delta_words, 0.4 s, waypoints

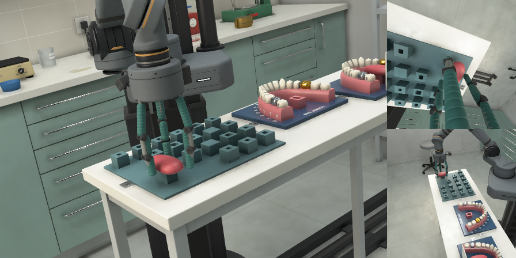R -101 375 918, -1 100 0, 14 1 -99, 71. Base. Camera 390, -5 32 94, 99 14 0

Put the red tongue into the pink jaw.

R right 0 close 16 B500500500
